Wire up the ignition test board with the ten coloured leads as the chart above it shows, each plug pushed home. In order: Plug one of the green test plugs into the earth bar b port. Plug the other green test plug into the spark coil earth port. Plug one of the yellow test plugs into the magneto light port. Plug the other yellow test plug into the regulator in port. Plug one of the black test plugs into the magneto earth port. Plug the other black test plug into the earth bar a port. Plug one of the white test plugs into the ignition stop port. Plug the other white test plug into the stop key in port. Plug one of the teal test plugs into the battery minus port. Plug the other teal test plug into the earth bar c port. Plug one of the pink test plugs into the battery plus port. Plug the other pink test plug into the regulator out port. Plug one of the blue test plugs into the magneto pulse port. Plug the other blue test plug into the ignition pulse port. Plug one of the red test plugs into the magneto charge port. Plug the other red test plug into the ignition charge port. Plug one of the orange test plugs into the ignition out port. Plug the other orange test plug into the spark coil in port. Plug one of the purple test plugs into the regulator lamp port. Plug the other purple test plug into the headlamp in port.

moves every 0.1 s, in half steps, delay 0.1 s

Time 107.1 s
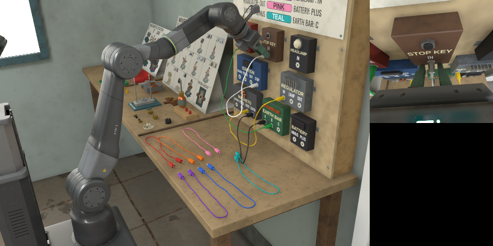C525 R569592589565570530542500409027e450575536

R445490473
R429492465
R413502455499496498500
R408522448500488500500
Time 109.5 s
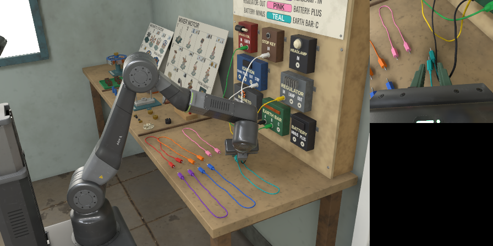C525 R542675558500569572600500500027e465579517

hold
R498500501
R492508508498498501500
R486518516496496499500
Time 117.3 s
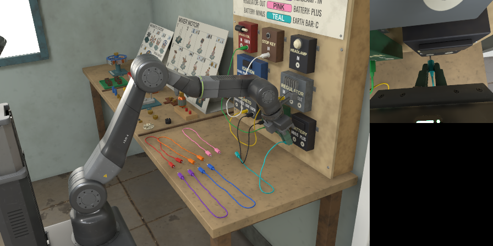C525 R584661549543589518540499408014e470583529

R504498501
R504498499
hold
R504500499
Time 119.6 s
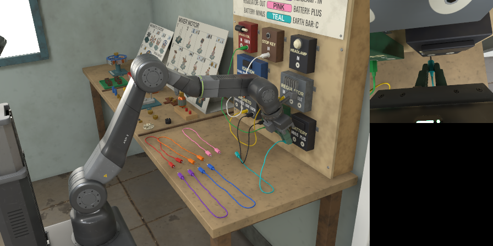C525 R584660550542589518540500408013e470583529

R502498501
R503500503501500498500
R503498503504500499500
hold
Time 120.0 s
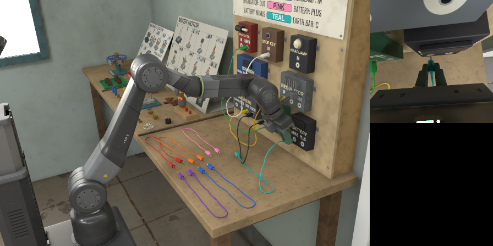C525 R584660550542589519540500408013e470583529

hold
R502500501
hold
hold
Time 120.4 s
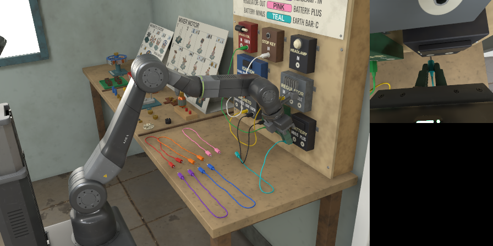C525 R584660550542589519540501408013e471583528

hold
R503498503
R504500501
R504500499
R505500497
R505502497
R506504498
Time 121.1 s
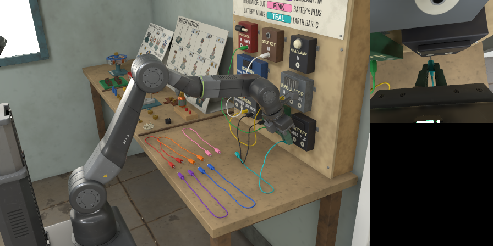C525 R584660549542589520540501409013e471584528

R504504499
hold
R504504499
R502504501
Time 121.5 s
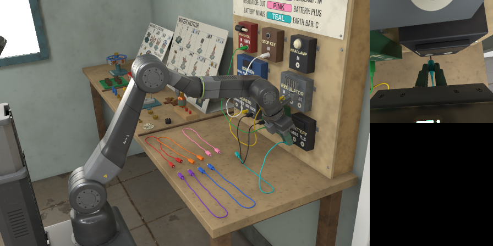C525 R585661549542588520540501408013e471584528

R501502504
R502500506
R500500506
R500498508
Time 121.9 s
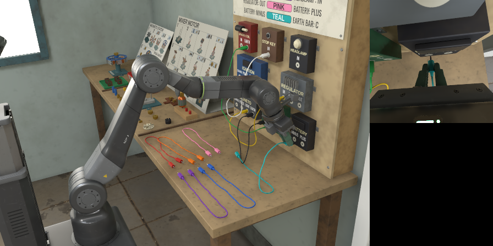C525 R585662549542589519540501408013e471584528

R500496508
R500496508
R500494508
hold
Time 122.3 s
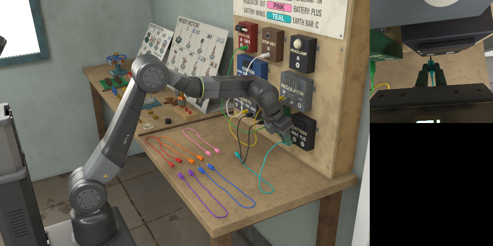C525 R584662550542589519540501408013e471584529

R502492506
R502492506
hold
R503494503
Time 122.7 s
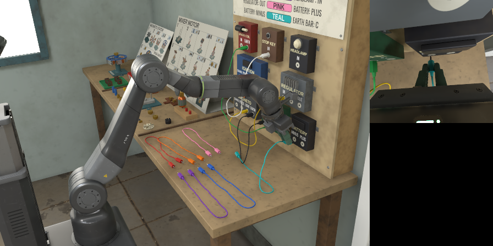C525 R584661550542589519540501408014e471584529

R502494501501500496500
R502496501
R502496501499500496500
hold
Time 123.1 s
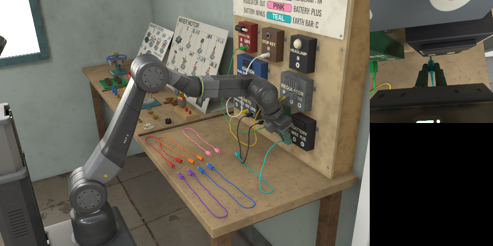C525 R584661550542589519540500408013e470583529

hold
R504496501
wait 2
R502498501
R502498501503500497500
R504494501
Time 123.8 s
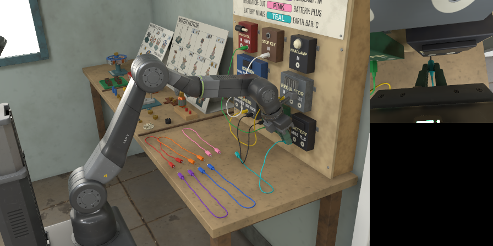C525 R584661550542589518540500408013e470583529

R504494499
R504492499
R502496501
hold
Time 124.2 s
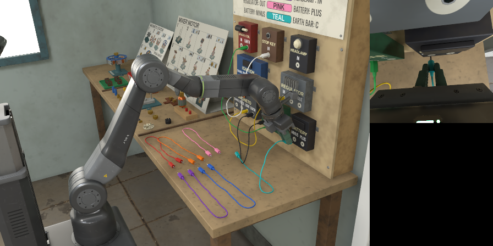C525 R584660550542589519540501408013e471583529

R501498504501500498500
hold
R503498503
hold
R502496501
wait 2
R503496503
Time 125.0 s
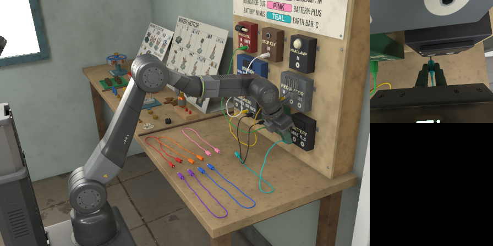C525 R584660550542589519540501408013e471583529

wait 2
R502496501
R504494499
R506492498
R505492497
R505494497
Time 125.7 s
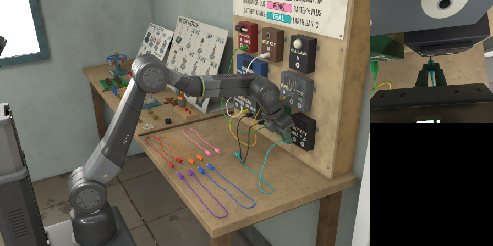C525 R584660550541589520540501409014e471584529

R504498501
hold
R502498501501500498500
R502498501503500497500
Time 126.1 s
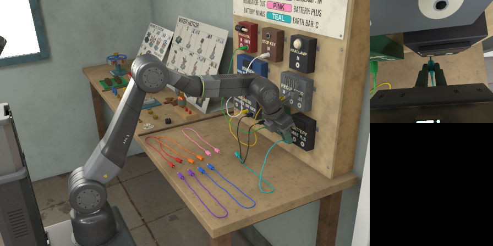C525 R584660550542589520540501408013e471584528

hold
R504498501
R506500498
hold
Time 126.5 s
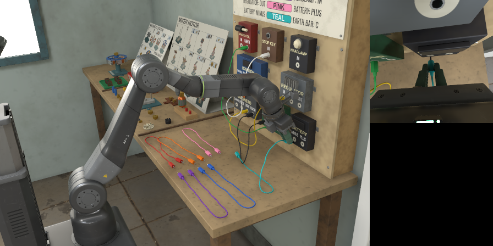C525 R584660550542588521540502409013e471583528

R505500497
R505502497
R505502497
R505502497
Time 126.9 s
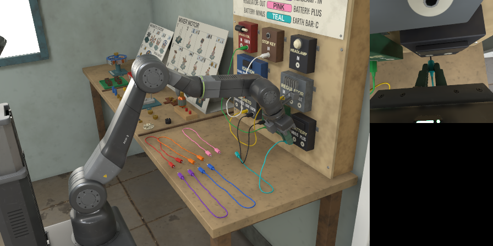C525 R585660549542588521541502409013e471584528

R504504499
hold
hold
R503502503
R503504503
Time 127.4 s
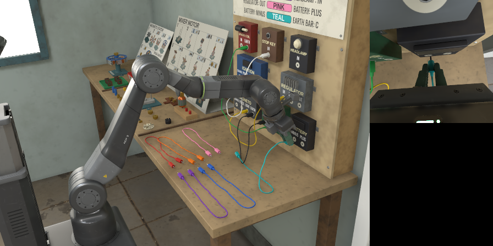C525 R585661549542588521540502409013e471584528

R501506504
R502504506
R500502506
hold
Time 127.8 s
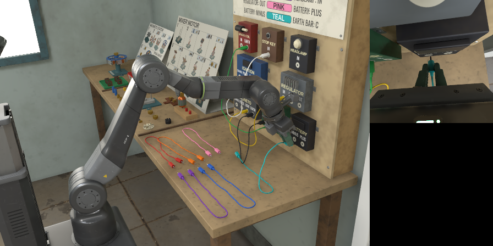C525 R585662549542588520540502408013e471584528

R502500506
R501496504
hold
R500494500
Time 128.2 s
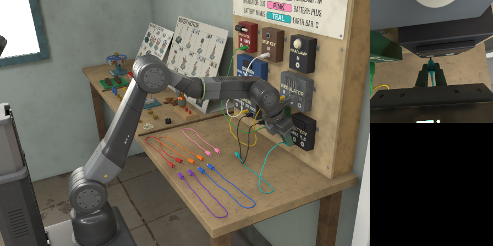C525 R585662550542588520540502408013e471584528

R502494501500500500500
R502496501
R502498501499500498500
R502498501
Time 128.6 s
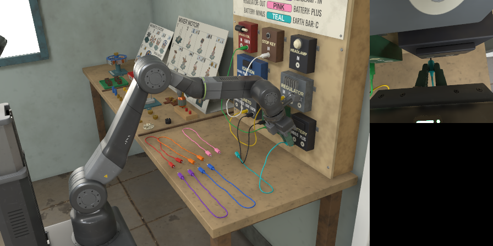C525 R586662550542589520540502408013e472584529

R502498501498500501500
hold
R502498501500500500500
R502498501500500500500
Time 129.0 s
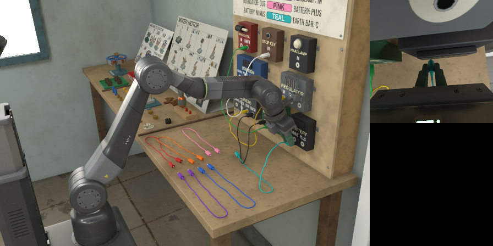C525 R586662550541589519540501408013e473585529

R502498501500500500500
R501498502500500500500
R501498502
R502498501500500500500
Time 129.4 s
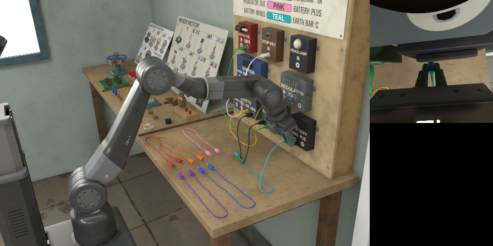C525 R587663551540590519540501408013e474586529

hold
R502498499500500500500
R502498501
R502498501500500500500
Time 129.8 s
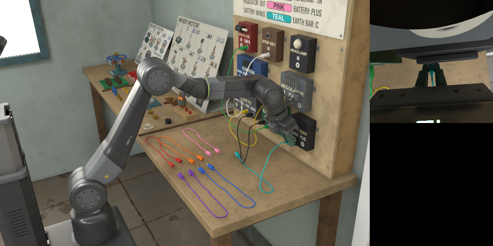C525 R587663551539590519540502408013e475586530

R505498503
R505500503500500500500
R505500503500500500500
R505500503500500500500
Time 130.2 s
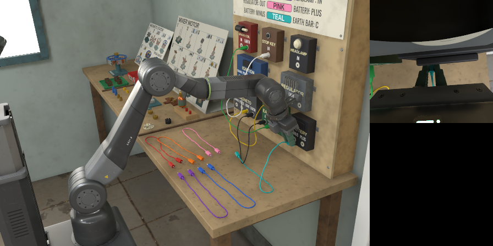C525 R587663551537591518540502409013e475587530

R505500503498500501500
R505500503498500501500
R503502503500500500500
R502502501500500500500
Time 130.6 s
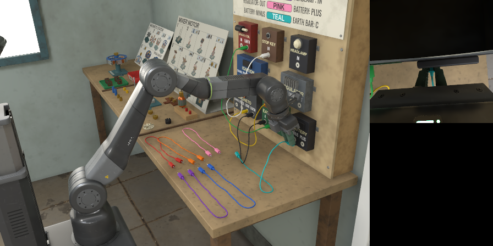C525 R587663551535592517541501409013e476588530

R498498501
hold
hold
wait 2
R500498500500500500510
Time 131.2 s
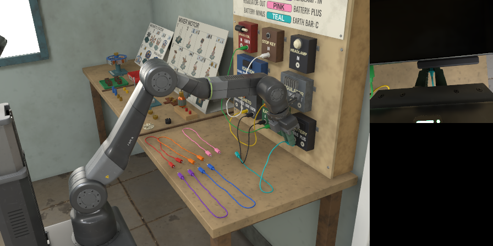C525 R587663551535592517541501409013e476588530

R500498500500500500505
hold
hold
hold
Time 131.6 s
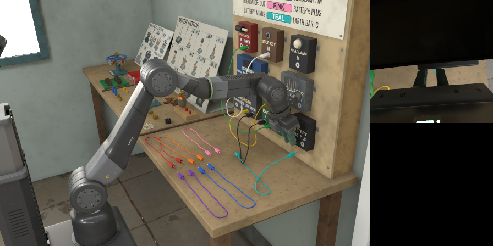C525 R587662551535592517541501409018e477588530

R498498501502500493500
R498498501508500483500
R498496501510500477500
R499496498510500477500
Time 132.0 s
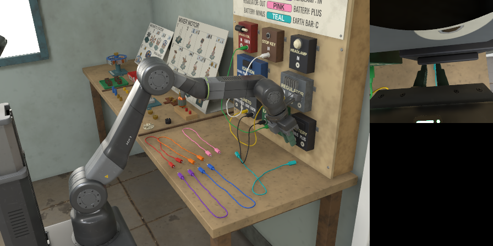C525 R587662551542588520541501409018e474586530

R500494500508498477500
R500494500510498477500
R500496500510500477500
R500494500510500477500
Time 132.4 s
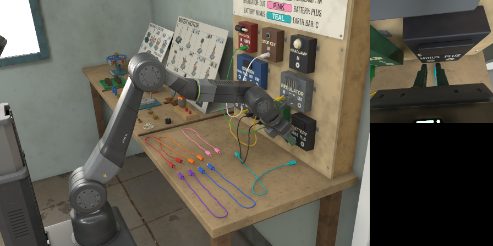C525 R588662551557578527542501409018e469582527

R498496501508500481500
hold
hold
R498498501500500500482
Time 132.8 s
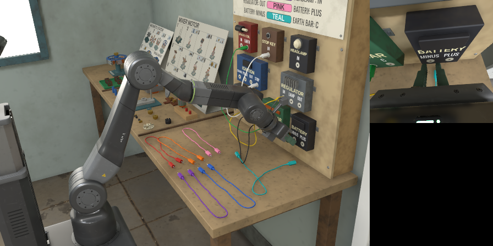C525 R588661551565570530542500409018e466580526

R498498501
hold
hold
hold
hold
